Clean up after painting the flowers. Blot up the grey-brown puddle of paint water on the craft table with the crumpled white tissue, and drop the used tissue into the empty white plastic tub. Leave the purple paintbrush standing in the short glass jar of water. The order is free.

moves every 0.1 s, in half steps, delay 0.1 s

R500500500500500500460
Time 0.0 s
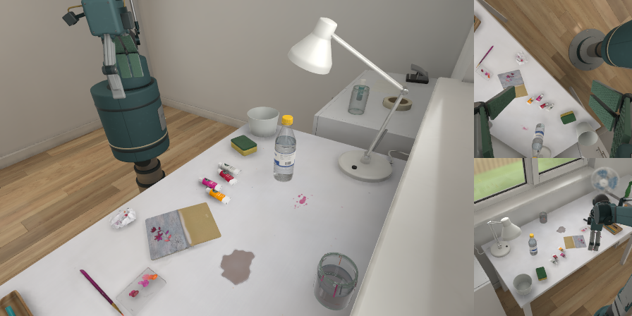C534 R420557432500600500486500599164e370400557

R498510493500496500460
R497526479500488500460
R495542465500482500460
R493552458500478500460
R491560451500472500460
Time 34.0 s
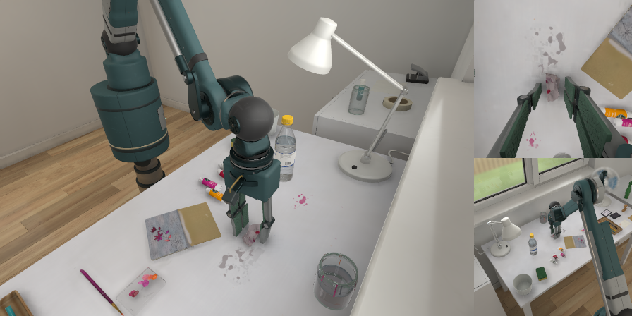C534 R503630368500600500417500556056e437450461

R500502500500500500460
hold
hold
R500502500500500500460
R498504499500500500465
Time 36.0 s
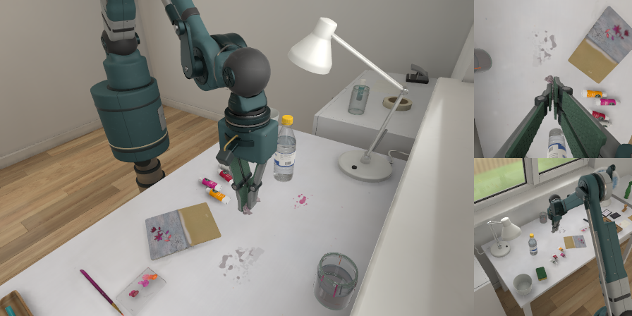C534 R501609374500600500417500555002e430437473

hold
hold
R492494525
R485486553
R480480574
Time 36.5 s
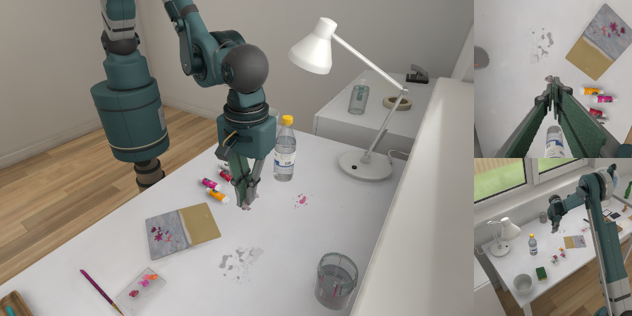C534 R500608380500600500417500556002e428433476

R480480584
R478476593502502501500
R478478596
R481480598
R484482598
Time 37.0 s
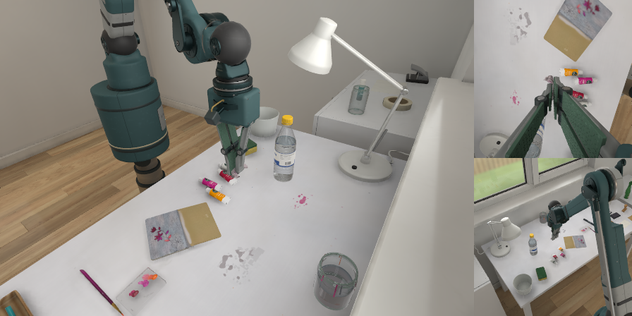C534 R493602405501600498417502556002e421421493

R488482599504502501500
R493486600
R497488601
R501490602
R506494603504502501500
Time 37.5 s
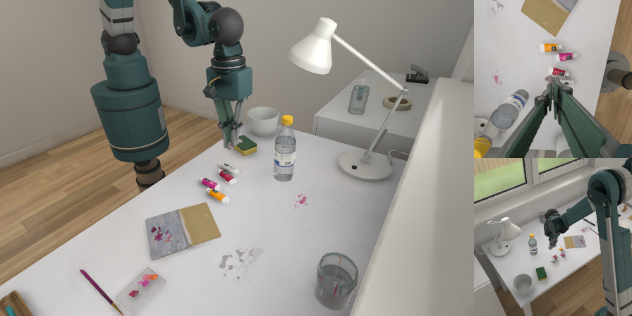C534 R491598433500600498418501557002e415413509

R510496601
R513496601
R514498602
R517500602
R518500601504502498500
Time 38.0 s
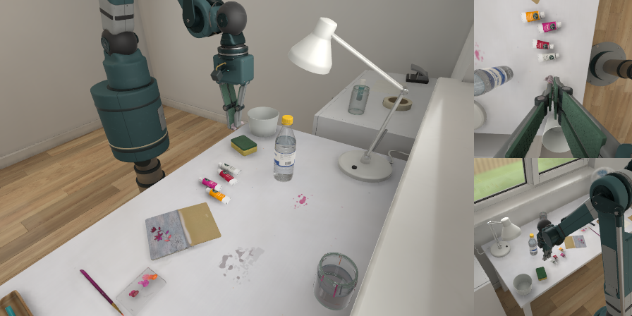C534 R494597461499600498419501558002e412408523

R522500599
R528500598
R539500594506500499500
R550500590
R560500581
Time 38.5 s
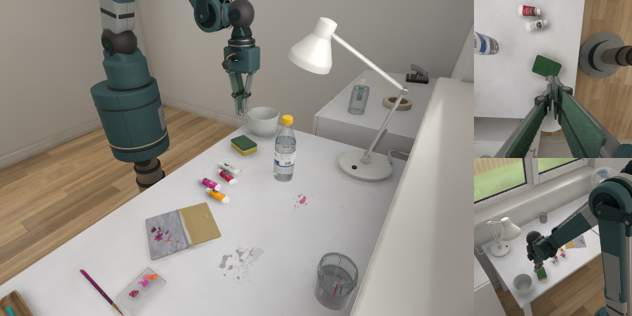C534 R503597488499600498419501559002e413407532

R564502573506502499500
R562514564
R555526553
R540540536
R526550522
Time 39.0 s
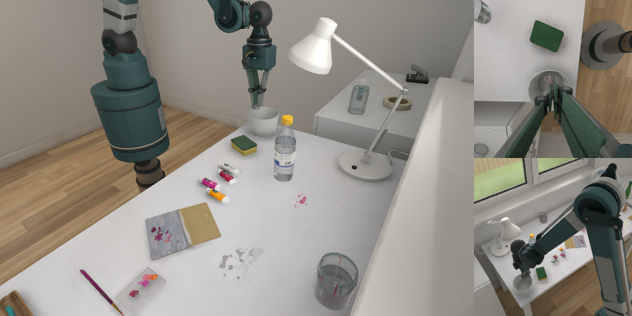C534 R517603504499600499420500560002e425411535

R514550509
R506544502
R503536500
R502528501
R502514501
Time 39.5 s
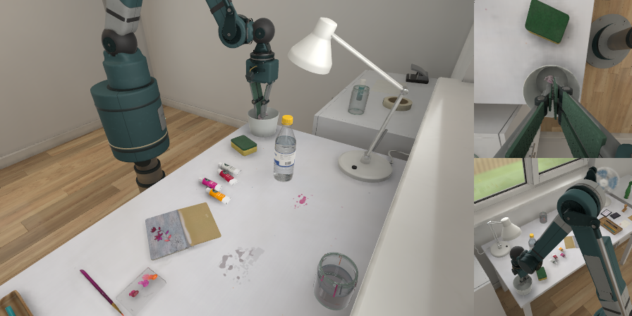C534 R519614505500600500420500560002e437416531

hold
hold
R500500500
R500500500500500500533
R500500500
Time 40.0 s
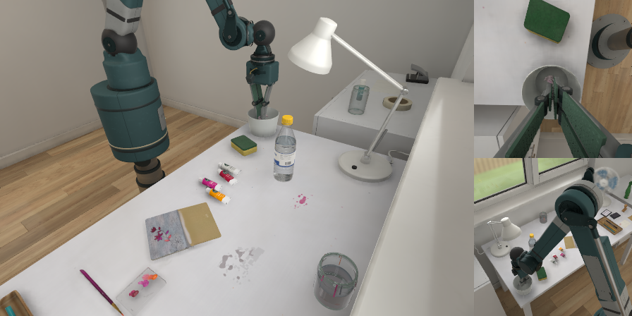C534 R519615506500600500420500560002e437416531

hold
hold
hold
hold
hold
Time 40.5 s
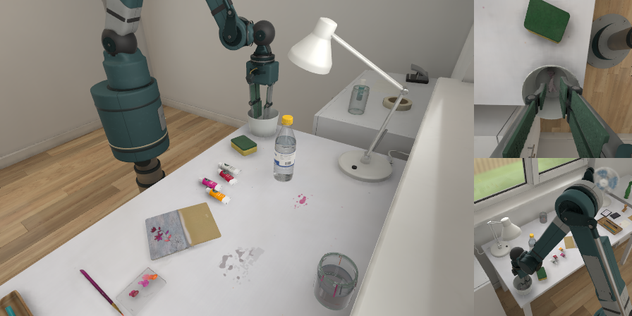C534 R519615506500600500420500560035e437416531

hold
hold
hold
R500478500500506500491
R498454499500510500500
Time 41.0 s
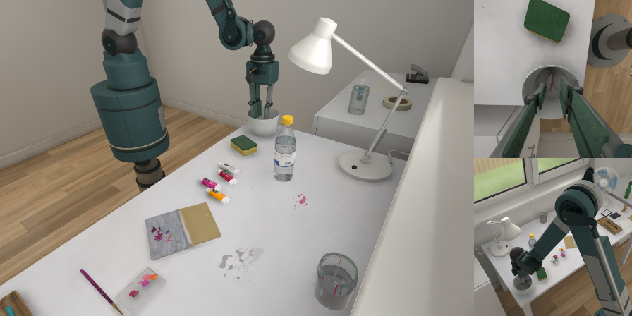C534 R519613505499600500421500561035e435416532

R491438492500514500500
R487434479500520497500
R469444456500524497500
R452462435498526499500
R443480422498524499500
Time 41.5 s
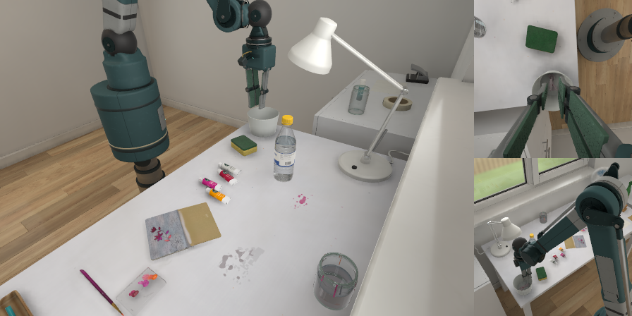C534 R512597496500600501434499575026e418408533

R438492418497522500500
R438498415499522502500
R438498415497522503500
R435498415496522502500
R436498417495522503500
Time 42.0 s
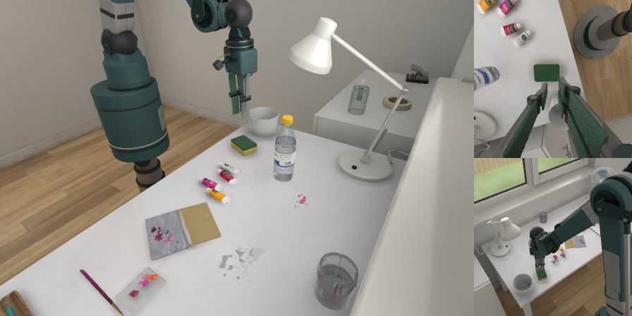C534 R496596474501600502451499587026e410407527

R438498415495522503500
R439500416495522503500
R436500414497522503500
R438500415497522503500
R439502414496524505500
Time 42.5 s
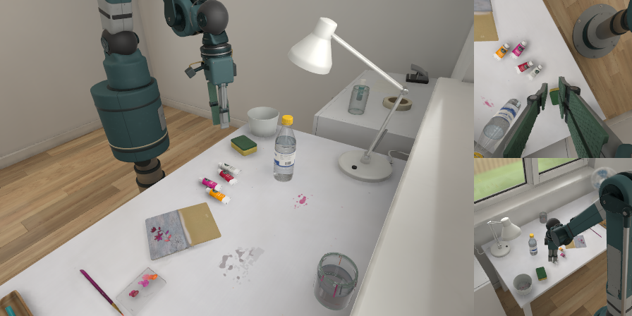C534 R479596450502600502471498596026e405407520

R441504415495524503500
R440504412495522503500
R441504415496522505500
R442508413496522505500
R440510412496522505500
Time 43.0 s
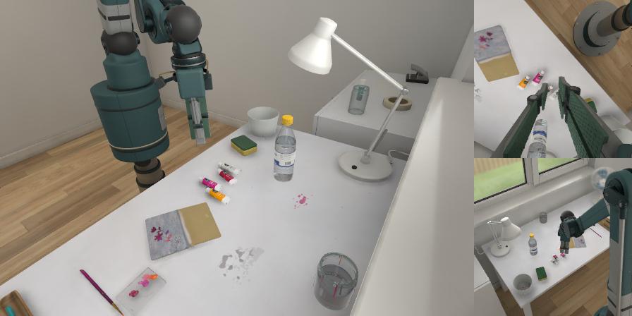C534 R463597427501600502492498600026e402409510

R440510412496522505500
R444512410496522502500
R443512412496522502500
R443514412496522505500
R445514413496522505500
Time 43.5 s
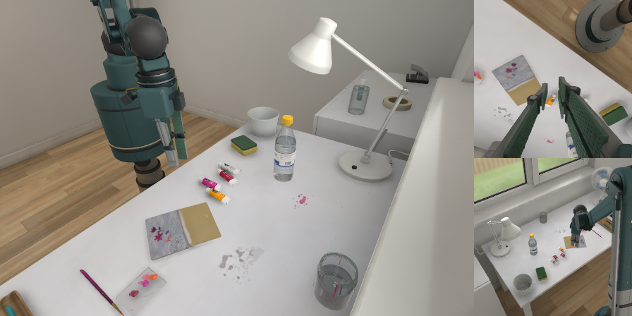C534 R448600403501600502513498599026e400414496

R444516410497522503500
R444516410497522503500
R444516410497522503500
R445514413496522502500
R444516410496522502500
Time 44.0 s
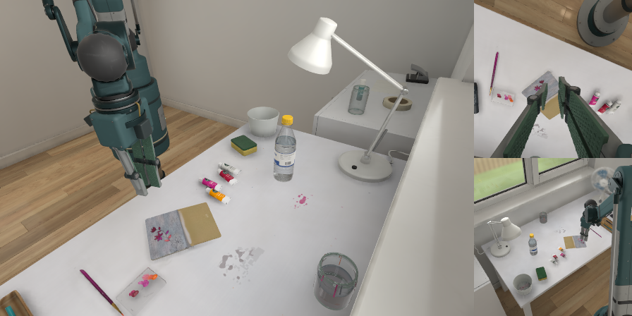C534 R433604378501600502534498594026e397420480

R444516410496522505500
R444516410496522505500
R446518414496522502500
R448522418496522502500
R454528426496520502500
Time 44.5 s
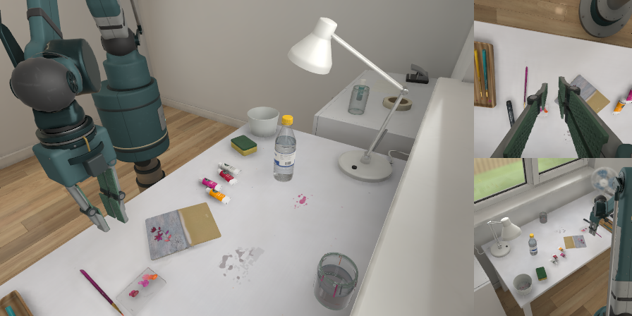C534 R419609355501600501552498585026e392429465

R461536437496516502500
R467544449497510503500
R475548461
R482546472
R487540479497500500500
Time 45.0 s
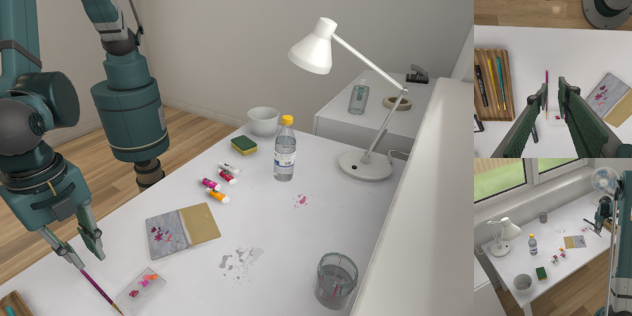C534 R411620342500600501559499581026e390440452

R491532485
R494526492
R498514496
hold
hold
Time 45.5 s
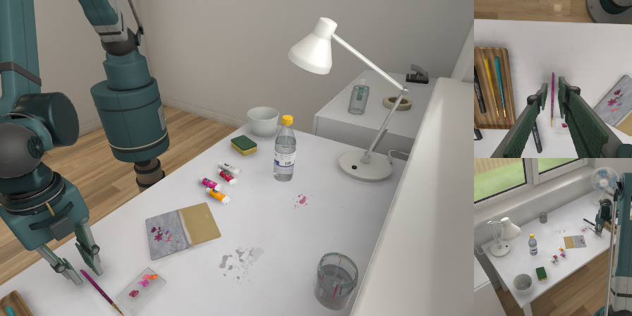C534 R409626340500600500559500581026e390443448

hold
R500510503
R500520503500502500500
R502520501
R502514501
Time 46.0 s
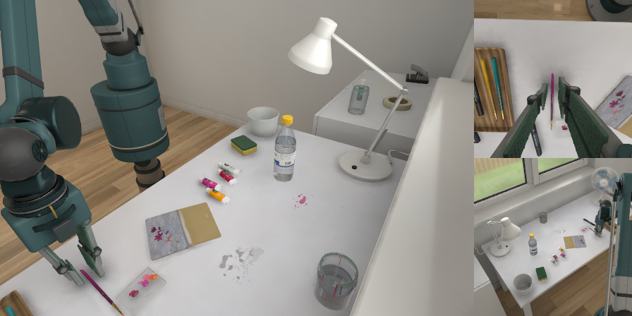C534 R410629340500600500560500580026e391445447

R500508500
hold
R500502500
hold
R500502500500500500490
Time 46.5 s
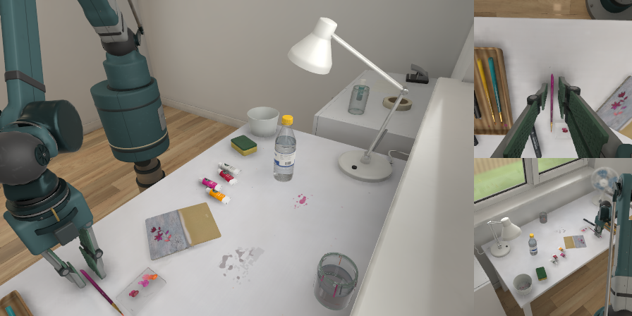C534 R410630340500600500560500580026e391445446

R500504500500500500490
R500504500500500500490
R500506500
R500506500500500500484
hold
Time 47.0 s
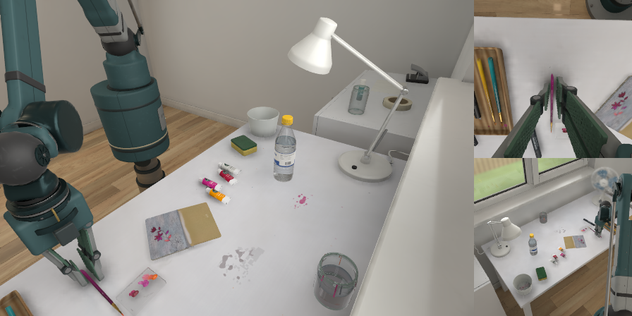C534 R410630340500600500560500580006e391446446

hold
hold
hold
hold
R502480501
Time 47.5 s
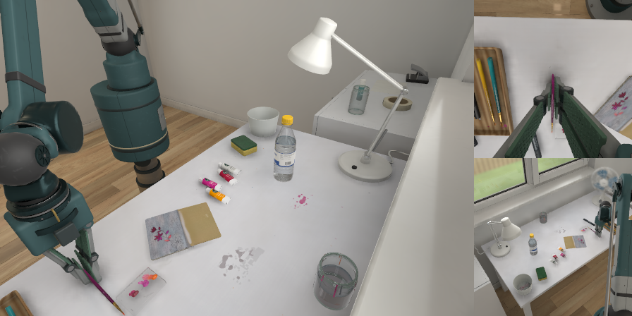C534 R410630340500600500560500580005e391446446

R504458501
R514442501503504500500
R525438498507508498500
R538442501512516495500
R550454502519524490500
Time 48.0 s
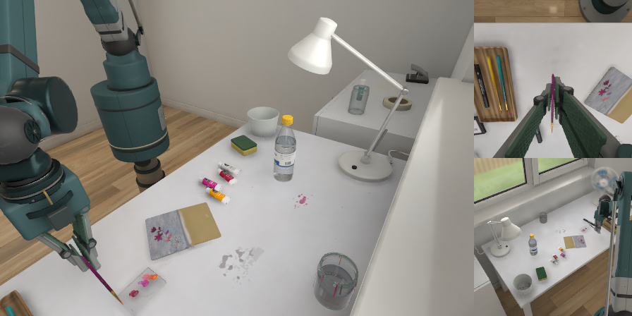C534 R415616340502600505565495576005e392440452

R561460501522528489500
R567460501525528489500
R568460502523528488500
R567462501523528488500
R568462502523528488500
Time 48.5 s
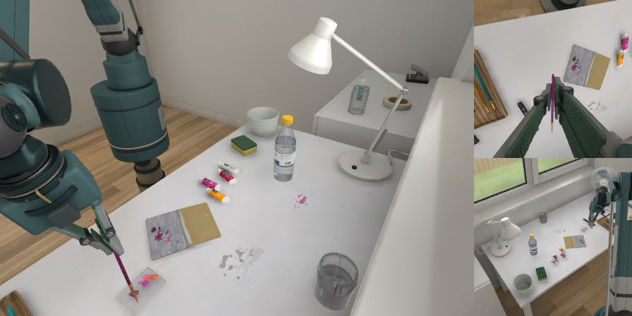C534 R433604341514596524581475553005e395443449

R568462499523528488500
R570462500524528486500
R570466500524528486500
R568466502524528486500
R571468502523530488500
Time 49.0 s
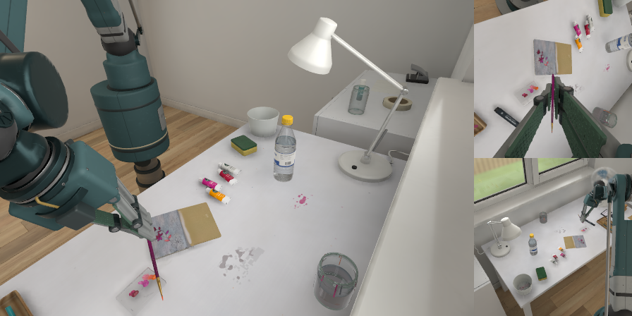C534 R452594341530587539588459523005e398449445

R572470500523530488500
R572472500523528488500
R572472500523528485500
R574474501523530485500
R572476500524530486500
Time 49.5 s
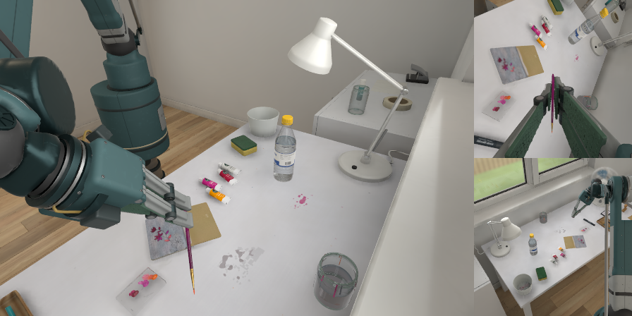C534 R472586342549575545586450490005e401453442

R572478500523530488500
R575480500523530488500
R577480501523530488500
R578484500523530488500
R577484501524530486500
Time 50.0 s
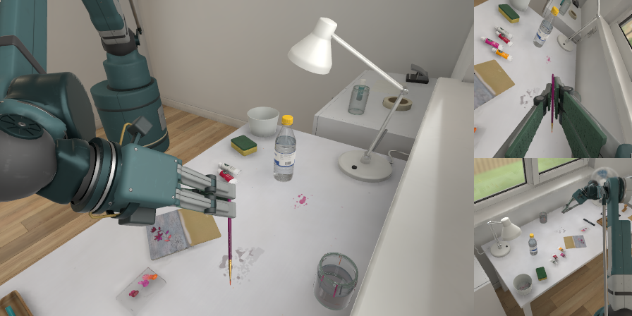C534 R493581342567560544575449457005e405456440

R575484500523530488500
R575484500521530487500
R578484500521530487500
R577484498523530488500
R575484500522528489500
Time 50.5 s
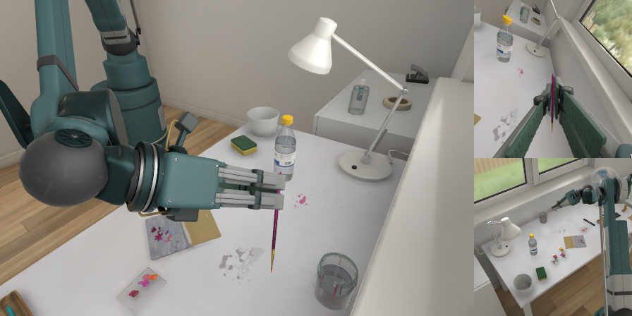C534 R514576343582544536555455429005e410457441

R572486500522528489500
R568490499520528491500
R562494500518524491500
R561498501512518492500
R557502500507512495500
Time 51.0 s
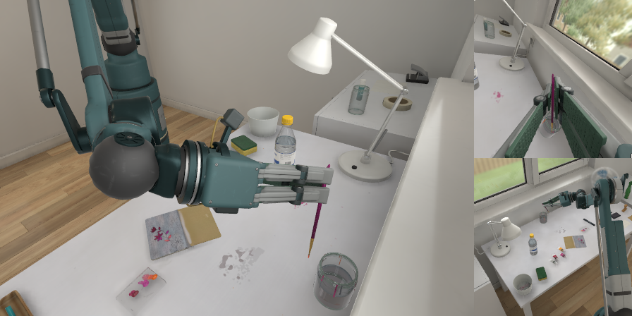C534 R533574343592532524535466413005e416458443

R551506501
R547510500
R537512499
R527508499
R516504500
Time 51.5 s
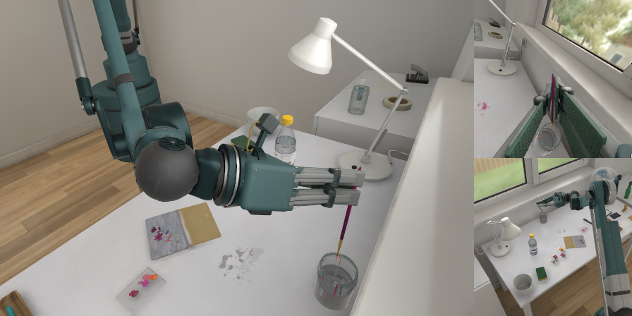C534 R545576343592531522532467411005e422461442

hold
hold
R498516499
R497532495
R496544489
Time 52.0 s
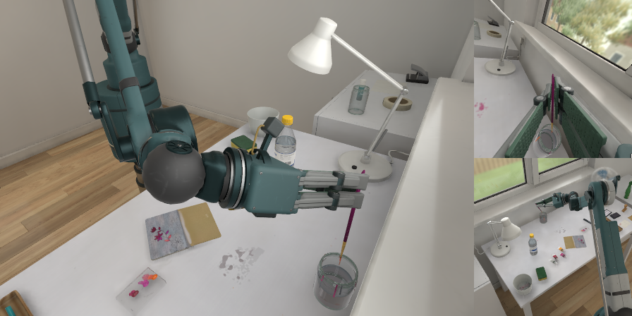C534 R545580343593531521532467411005e423464441

R496550489
R496552489
R495550491
R495544491
R496538492
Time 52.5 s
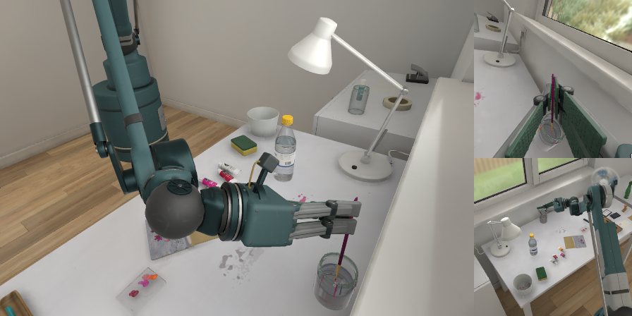C534 R544593340593530522532467411005e424474435

R498532493
R498528493
R498520496
R497514497
R498508499
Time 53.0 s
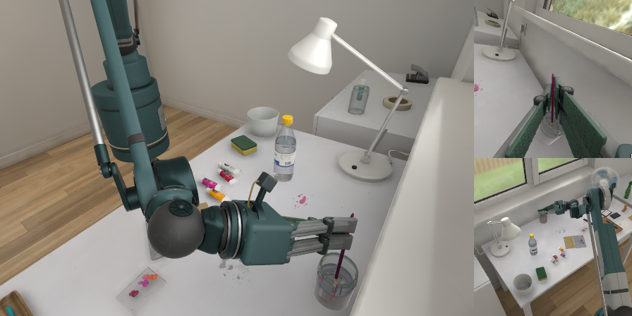C534 R543600338593531522532467411005e425478432

hold
hold
R500500500500500500540
R500500500500500500540
R500500500500500500540
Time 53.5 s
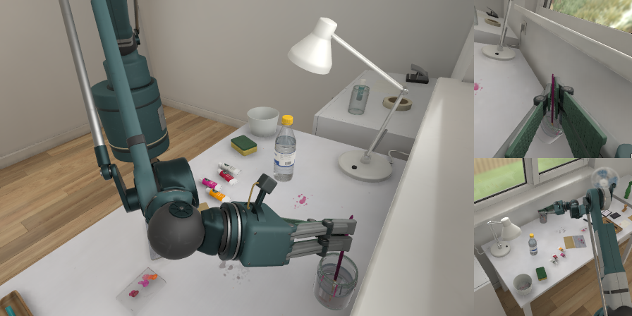C534 R543600338592531522532467411005e425478432

R500500500500500500540
R501500498500500500540
R500500500500500500527
hold
R500500500
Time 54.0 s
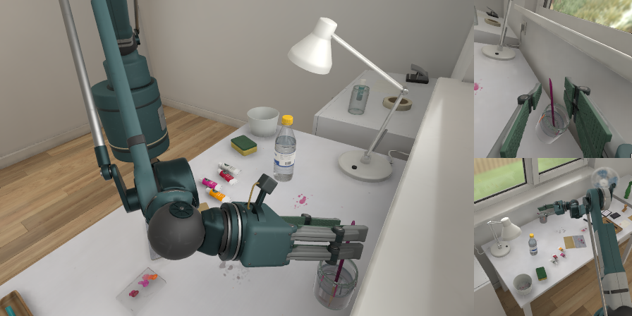C534 R543600338592531522532467411055e425478432

hold
hold
hold
hold
hold
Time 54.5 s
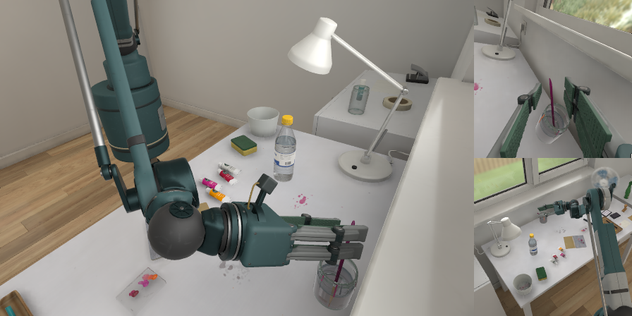C534 R543600338592531522532467411055e425479432

hold
R497498500
R483492496
R465482492
R452472492
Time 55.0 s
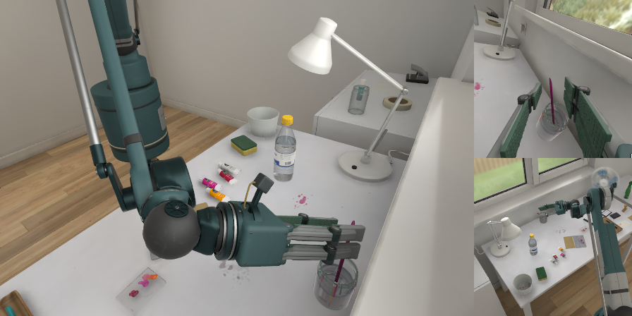C534 R539599337593531521532467411055e422477432

R448462494
R450454492
R455452492
R464452494
R473454496
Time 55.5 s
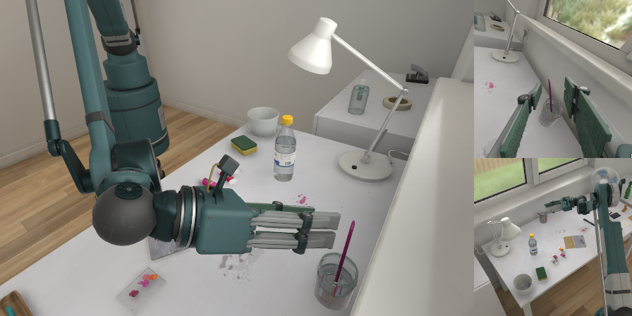C534 R526586335592532521532467411055e414467435

R475460495
R478466498
R483472499
R488478498
R494490498
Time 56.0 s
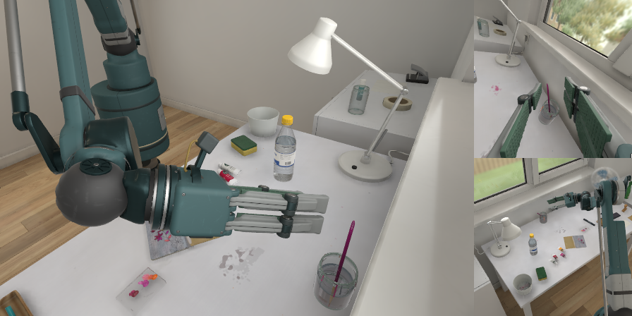C534 R521577334592532521532467411055e411461438

hold
hold
hold
hold
hold
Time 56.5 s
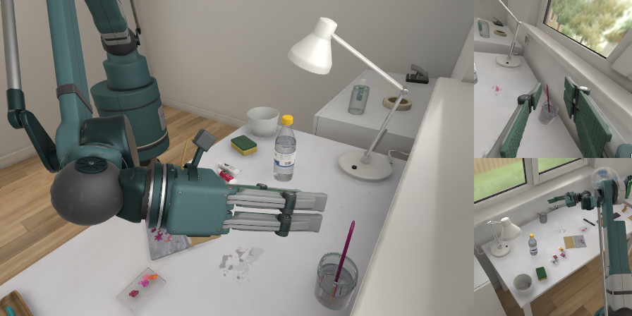C534 R521577334592531522532467411055e410461438

hold
hold
hold
hold
hold
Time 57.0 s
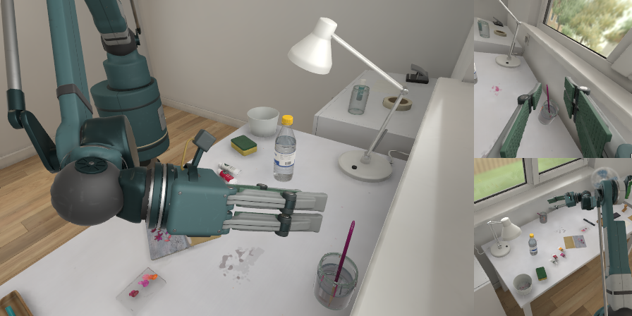C534 R521577334592531522532467411055e410461438

hold
hold
hold
hold
hold
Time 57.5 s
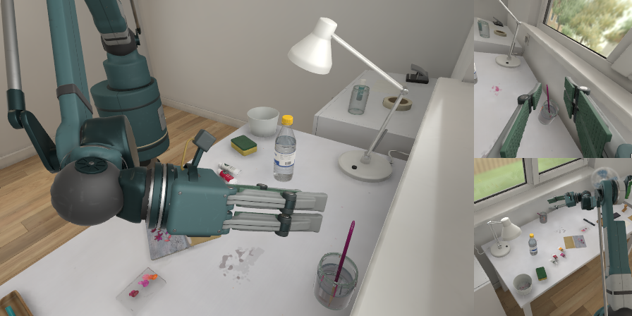C534 R521577334592531522532467411055e410461438

done
